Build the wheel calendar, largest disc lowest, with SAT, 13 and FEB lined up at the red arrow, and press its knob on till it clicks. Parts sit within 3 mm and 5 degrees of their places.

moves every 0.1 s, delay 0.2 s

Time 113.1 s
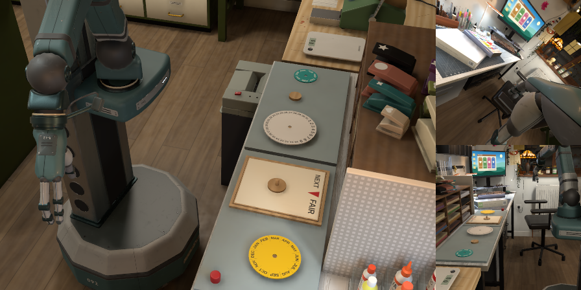C542 R426684416501600500497500400096t515488623i521606624m504606625e425621533

hold
Rm500498500
Ri498500500m500481499
Ri496500500m500456485
Ri495500500m501445462
Rm502459456
Ri498500500m502483469
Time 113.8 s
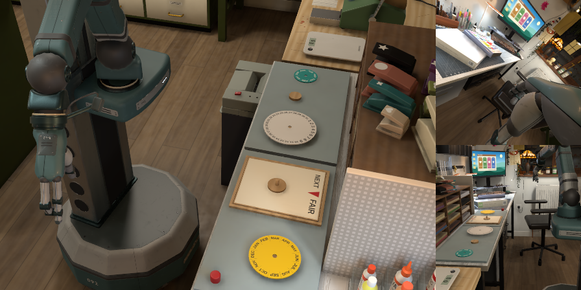C542 R426684416501600500497500400086t515488623i518605624m504572617e425621533

hold
Rm500499494
Rt500501500i500499500m500500496
R504501504t500511501i500489501m500500497
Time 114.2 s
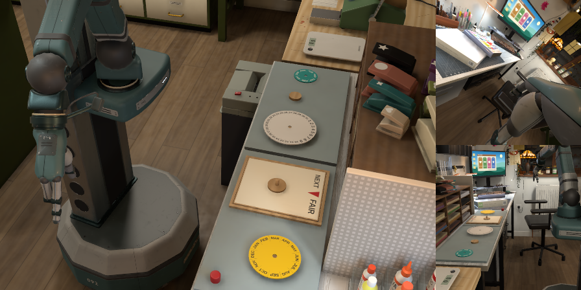C542 R426684416501600500497500400072t515488623i516605624m506544578e425621533

R509503511499499499500t500509501i500491501
R517505520499499499500t500508501i500492501
R525507528498498498500t500502500
R530509534498498497500t500508501i500491501m500500498
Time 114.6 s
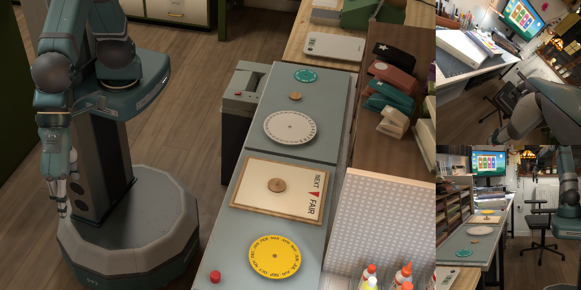C542 R429685420502600499497499400058t515497624i516596625m506544575e425620535

R533509537498497497500t500501500i499500500m500500499
R535510538499496497500t500508501i500493501m500500499
R536511538499496496500t500499499i500503499m500500501
R536511538499496496500
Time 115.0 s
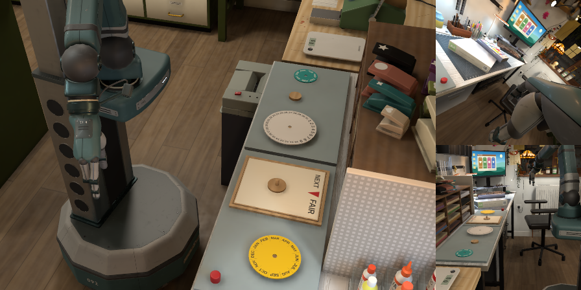C542 R442689434506600496502496400051t515501625i515591626m506544573e427615548

R535510539499495496500
R536510539499495496500t500499500
R536510538499494496500
R536511538499493496500
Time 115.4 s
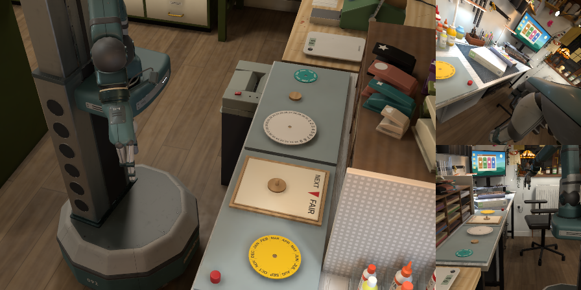C542 R457693451512599494508493401052t515501624i515593625m506544574e427612562

R536511539499493496500
R537510539500493495500
R537510538500492495500
R537511538500491496500
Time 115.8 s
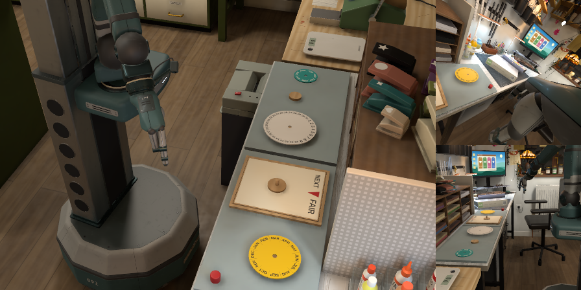C542 R472698468518598493517490402052t515501624i515593625m506544574e425611572

R537511539500491496500
R537510539501491495500
R537510539501490495500
R537510539501490495500
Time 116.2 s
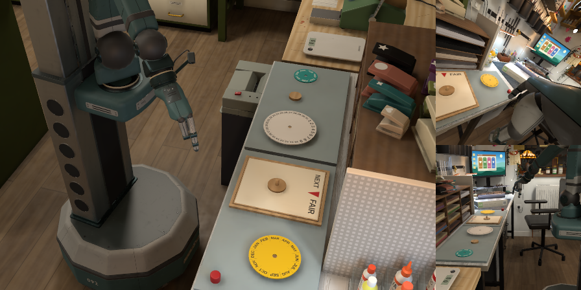C542 R487703484525597496529488405052t515501624i515593625m506544574e422612578

R537511539501490495500
R537511539501489495500
R538510539501489496500
R537510540502489496500
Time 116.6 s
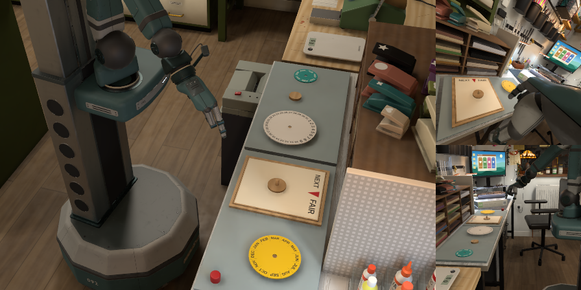C542 R501708501531595500542487410052t515501624i515593625m506544574e420612578

R537511540502489495500
R537511540502490495500
R537511539503490496500
R538510539503490496500
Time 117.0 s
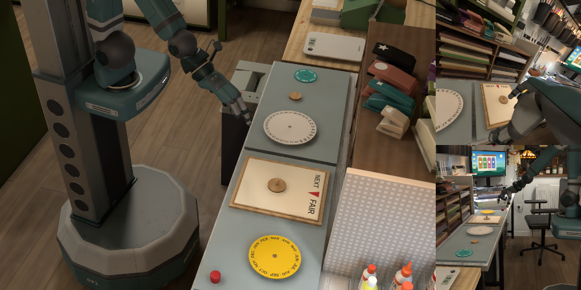C542 R517712518536593508555485418052t515501624i515593625m506544574e423611574

R538511540503490495500
R537512540503491496500
R536514539504491497500
R534518536504492499500
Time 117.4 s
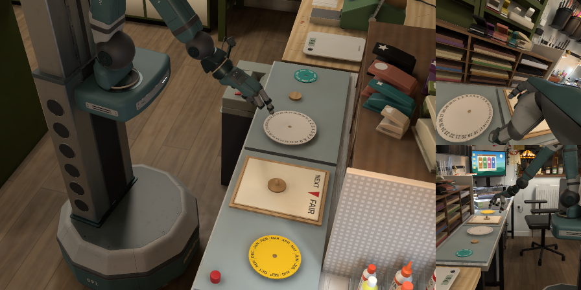C542 R532717534540590517566485426052t515501624i515593625m506544574e432612569

R531521533503493500500
R525521526503494501500
R517519518502496503500
R510514511
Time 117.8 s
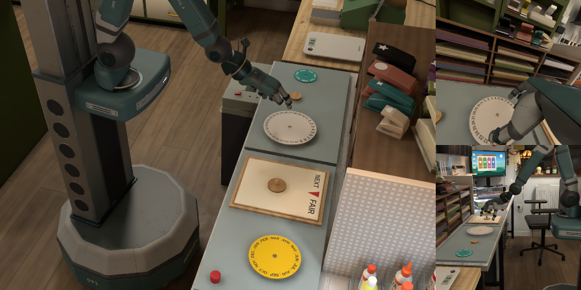C542 R545725549538589525574488433052t515501624i515593625m506544574e446614566

R505508505501499501500
R502504502
R501501501
hold
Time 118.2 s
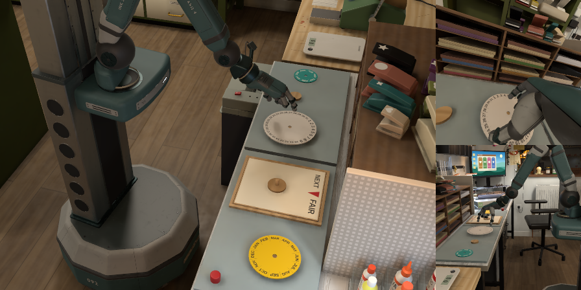C542 R548730553534590528576491435052t515501624i515593625m506544574e454617566

hold
hold
R498509499
R495518498
R494525497500501500500
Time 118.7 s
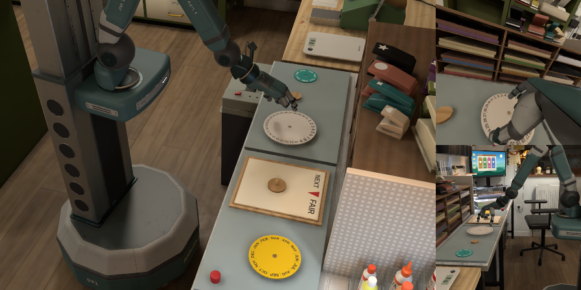C542 R549731553535590528576491435052t515501624i515593625m506544574e455617566

R494528496
R496523497
R498515499
R499507499500500500500
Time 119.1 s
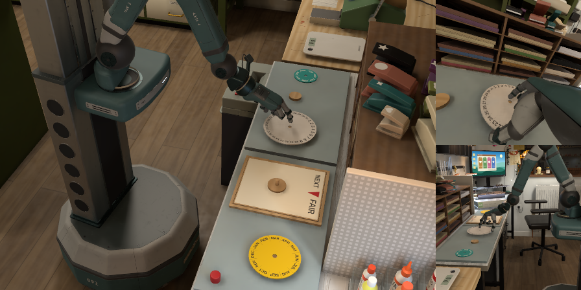C542 R546742552535590528575491435052t515501624i515593625m506544574e462620563

R499503498500501500500
R498501497
R498501498t499500500
Rt498500500i499499501
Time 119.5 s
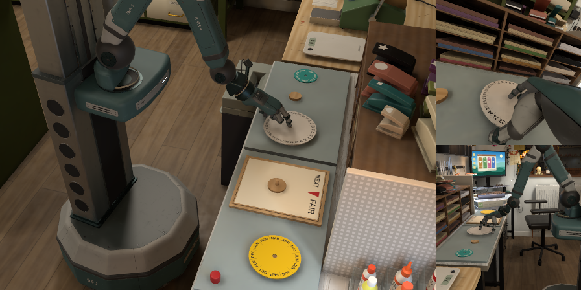C542 R546744551535589527575491434053t516501624i516593625m506544574e466622562

R499501499
Rt497500500
hold
Rt498507500i499495500
R499501500500500500500t498512500i499490500
R499501500500500499500t499512500
Rt500511500i500490500
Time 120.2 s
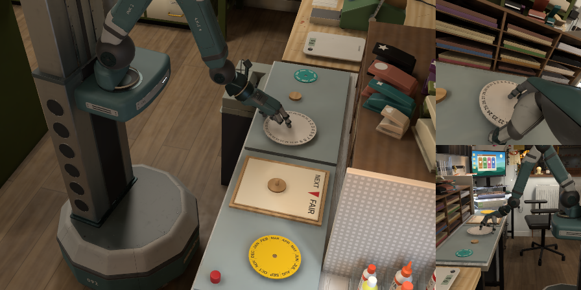C542 R546744551535589527574491434052t516501624i516592626m506544574e466622562

Rt500499500i500490500
R500501499500500500500i500490500
Rt500498500i500489500
R499502501500500500500t500503500i500500499
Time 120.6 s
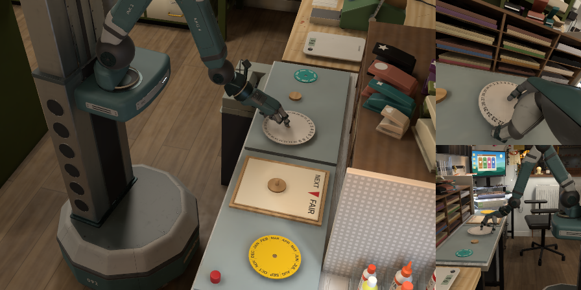C542 R545744551537589527574489434043t515507624i515586626m506544574e466622562

Rt500508500i500497499m500500498
Rt500509500m500500497
Rt500510500i500492500m500500497
Rt501510500i501490500m500500497
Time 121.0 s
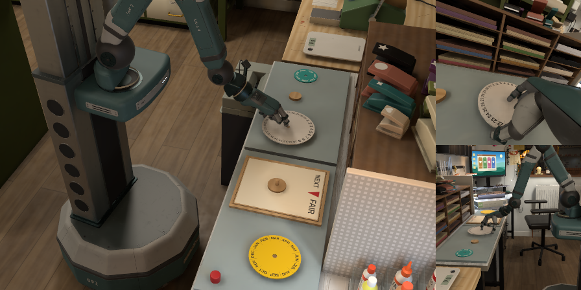C542 R545744551537589527574489434043t515506624i515584625m506544574e466622562

Rt501511500i501489500m500500497
R500500499t501512500i501488500m500500497
R500494498t500513499i500487499m500500497
R500485497500501499500t500514499i500486499m500500497
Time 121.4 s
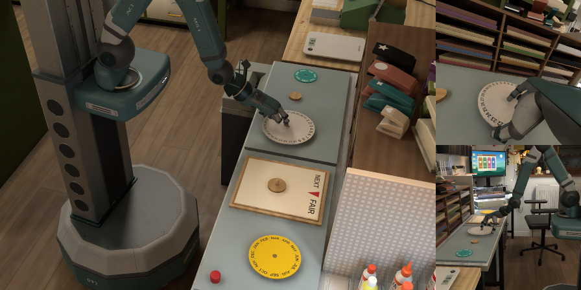C542 R545744551537589527574489434042t515507624i516584625m506544569e466622562

R498473493500502497500
R497467486500504497500m500500497
R495473472500507497500
R492484459500510498500
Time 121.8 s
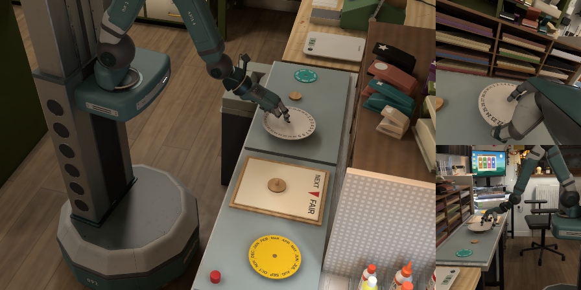C542 R545736548540588526572487432041t515508624i515584626m506544566e460619563

R491493452501512498500m500501498
R491497449501513498500
R491500448501513498500
R490501448500513498500
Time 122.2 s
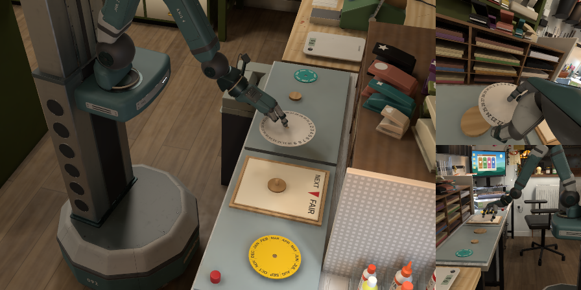C542 R542729531546586520560486421042t515508624i515584626m506545563e453617561

R489501448500512498500
R490501449500512498500
R491504452501511499500
R492509458501509500500
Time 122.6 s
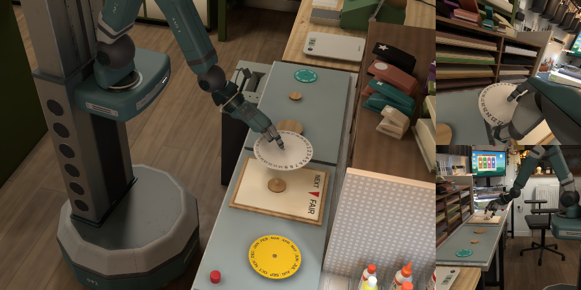C542 R539729509552585512544485412042t515508624i515584626m506545563e454618555

R494511470501506501500
R495512482501504502500
R497509491
R498505495
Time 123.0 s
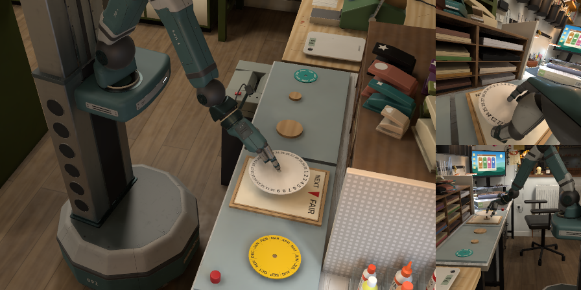C542 R536733494552585508534488407042t515508624i515584626m506545563e456621548

hold
hold
hold
R500503500499499501500
R501506500
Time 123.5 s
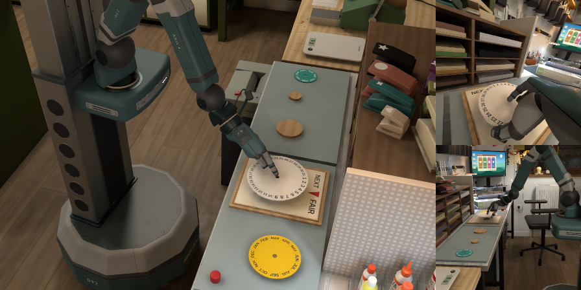C542 R535735492552585507533488406042t515508624i515584626m506545563e458623546

R501508500499499501500
R500508501
R500505501
hold
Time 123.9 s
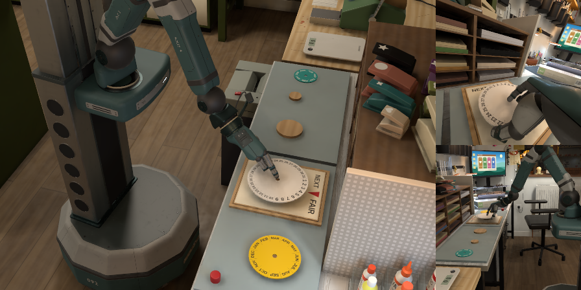C542 R536738492551586507535487407042t515508624i515584626m506545563e459624544

hold
Rt499510500i501490500
Rt500503500i501496500
Rt500499500i500501500
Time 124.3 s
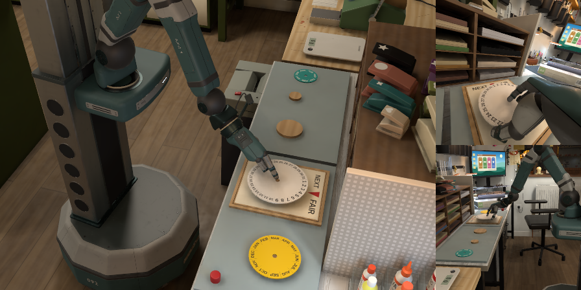C542 R536739493551586507535487407042t515508624i515584626m506545563e460624544

Rt501497500i500503500
Rt500495500i499506500
Rt500493500i500509500m500499505
R500500499t499495500i500511499m500499506
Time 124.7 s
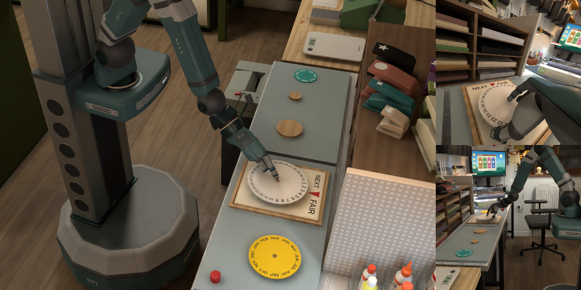C542 R536739493550586507535487407044t516506624i515585626m506545563e460624544

Rt500498500i501512499m500500506
R501499499i500513498m500500506
R501494499i500514498m500500505
R501488498i500515498m500500504
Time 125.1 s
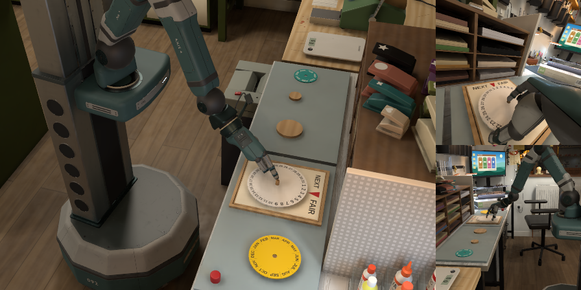C542 R535739493550586507535487407050t515500624i515586626m506544569e460624544

R500486499i500504499m500500502
R500487501i500495501
R500492501i500493501
hold
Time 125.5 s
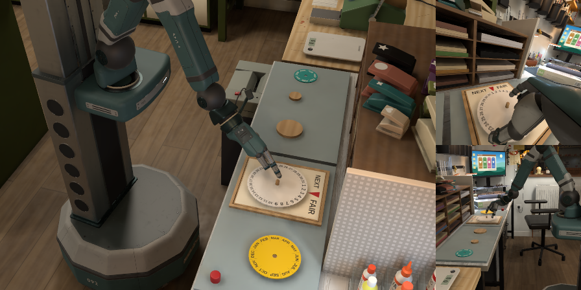C542 R536734492551586507535487407056t515500624i515599624m506544574e457622546

hold
hold
R499500497498499501500t500494500i500506500
R498500493496497503500t500487499i500512499
R496499489493496505500i500511498
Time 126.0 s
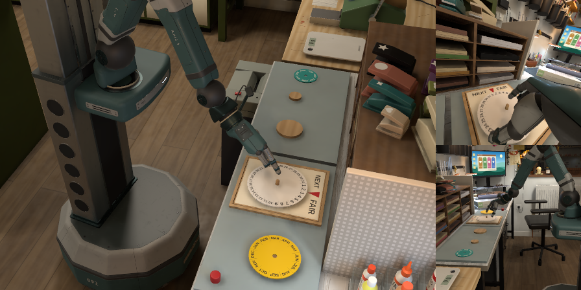C542 R536732493551586507535487407053t515500624i515593625m506544574e456621547

R495499486491495506500
R494500483490494507500
R493500481489493508500
R493500482488493508500
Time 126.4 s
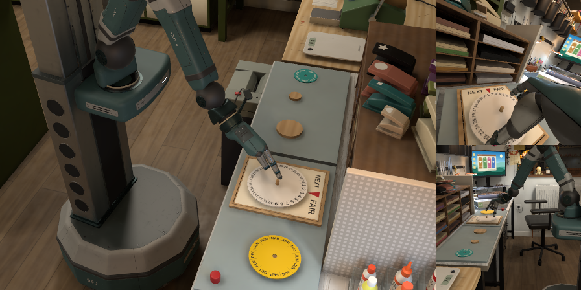C542 R534732488545589501541481411072t515488623i515605624m506544574e456622546

R493500482489493508500
R493500481489493509500
R493501482489493509500
R494505484490494508500
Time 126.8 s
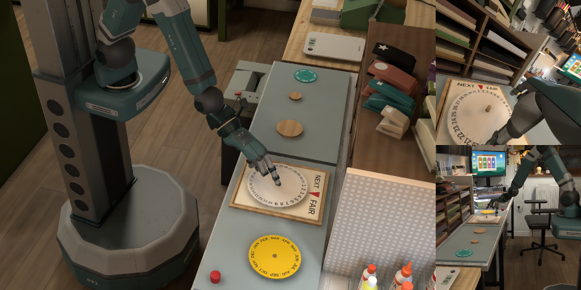C542 R531733480534594490553472420072t515487623i515606624m506544574e456622543

R496509486492495506500
R498513491495497504500
R500514496497498502500
R503509499
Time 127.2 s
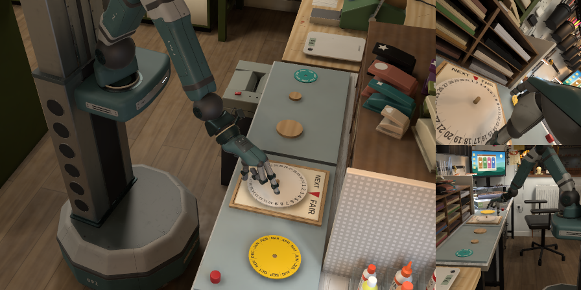C542 R528735472524595479564468430072t515487623i515606624m506544574e457624540

R505503501500499500500
R505500508500498500500
R504500516500497500500
R505500522500496500500
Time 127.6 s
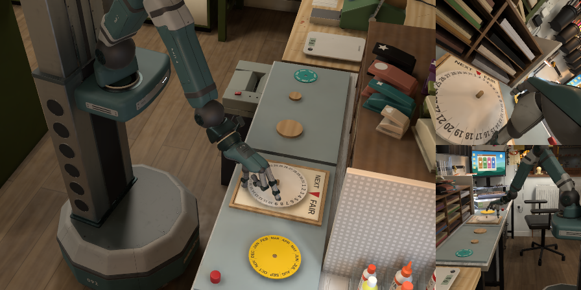C542 R529739471523595477566468432073t515487623i515606624m506544574e459627537

R508500525500495500500t501502501
R512500525500495500500
R514500523500495500500t502502501
R517500521500495500500
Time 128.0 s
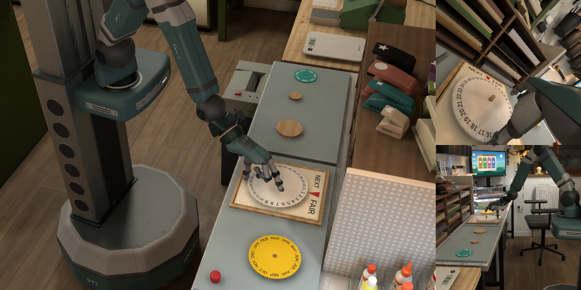C542 R532739480524595478570468436073t514486622i515606624m506544574e460625541

R519500520500495500500t501503501
R522500518500495500500t501503501
R523500515500495500500t500503501
R521500511500496500500
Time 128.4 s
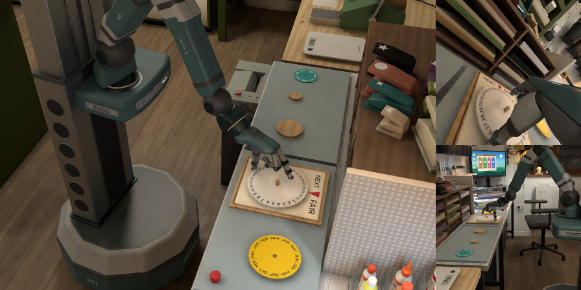C542 R538739489525595480575468442073t516487623i515606624m506544574e462625544

R518500508500497499500t499503501
R510498508500498499500
R503495509500498500500t498503501
R500496506t498501500
